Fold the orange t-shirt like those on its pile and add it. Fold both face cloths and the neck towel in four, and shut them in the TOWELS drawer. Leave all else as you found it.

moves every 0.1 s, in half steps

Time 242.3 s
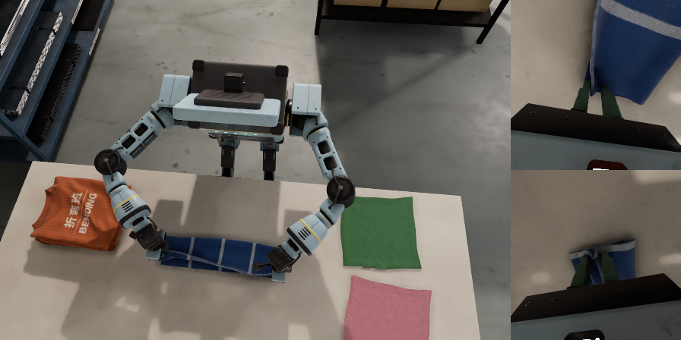C562 R398895362500600501510499599028e358828427 L514895342500600501510500600028e567823396

R497486474 L497488474
R497480468 L497480470
R498472476 L498470478
R497466490 L501466488
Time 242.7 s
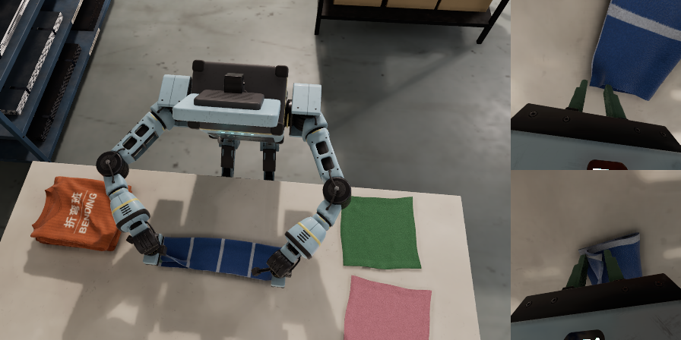C562 R397890357500600501510499599031e361826425 L513890337499600501510499600031e563822395

R494462499 L504462498
R490462503500500500503 L508460501500500498503
R488462505 L513460505
R485458508 L513460509500500500500
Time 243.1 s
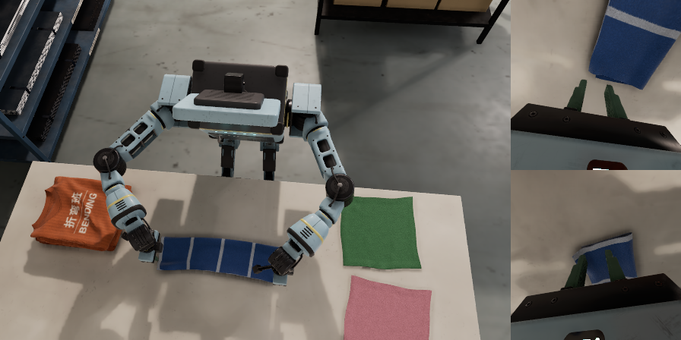C562 R395881358500600501510499599034e360823426 L515881338500600501510499600034e565818395

R481456510 L517454514e527468511
R479456514 L520454520
R481460516 L520458522
R483466516 L518466522
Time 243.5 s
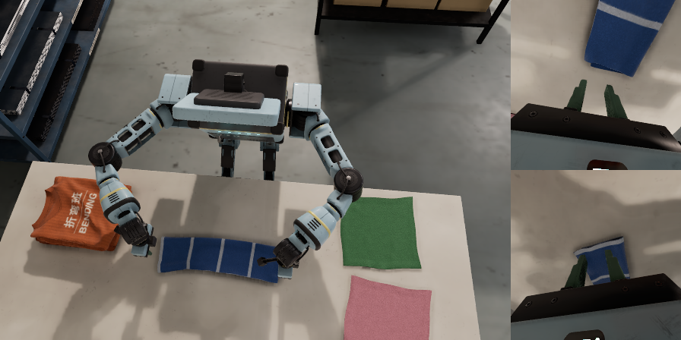C562 R391872361500600501510499599034e356819429 L520872342500600500510500600034e572812398

R487472511 L514472519
R491482509 L509482513
L505492506
hold
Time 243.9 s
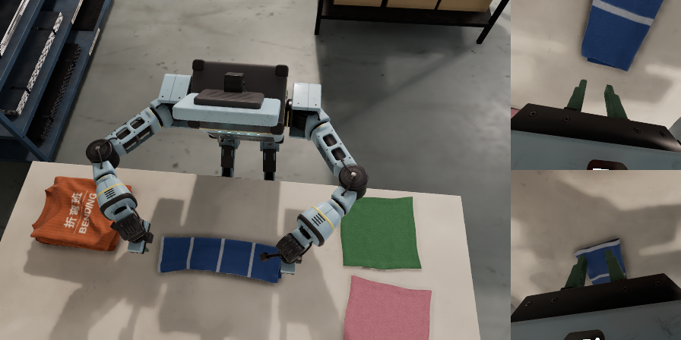C562 R390869362500600501510499599034e354817431 L521868344500600500510500600034e575810399

L500500500
hold
B500501500
B501505500
R500500500 B502512500
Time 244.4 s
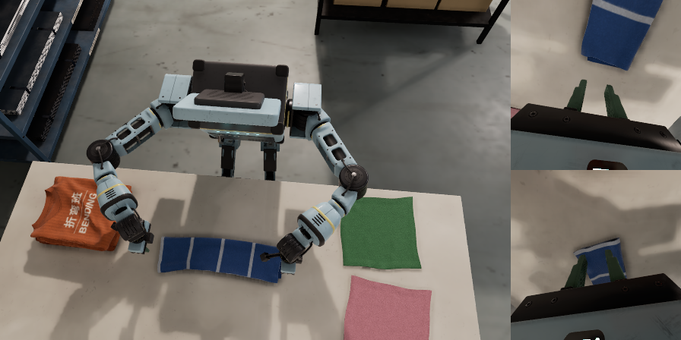C562 R390869362501600501510499599034e355817431 L522868344500600501510499600034e576810399

B503520501
B503526501
B504530501
B504532500
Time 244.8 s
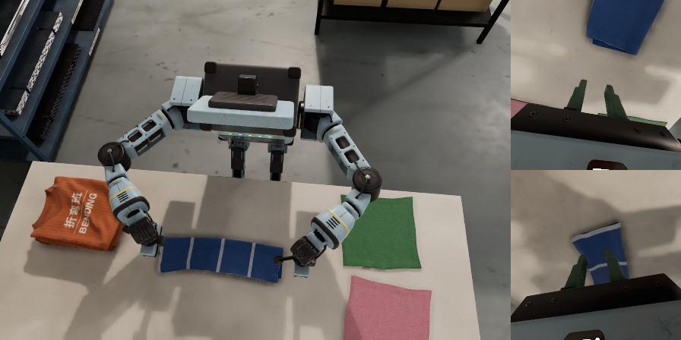C562 R403869359500600501510499599034e365817428 L534868341500600501509499600034e586810397

B505533501
B505532501
B504530501
B503526500
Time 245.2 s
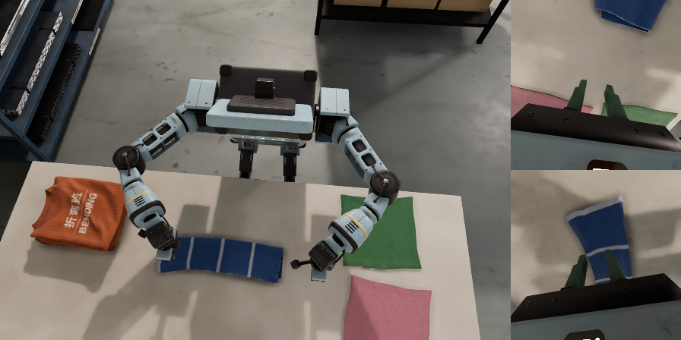C562 R416869356500600501510499600034e379817424 L548869338500600501509499600034e600810394

B503520500
B502513500
B501506500
hold
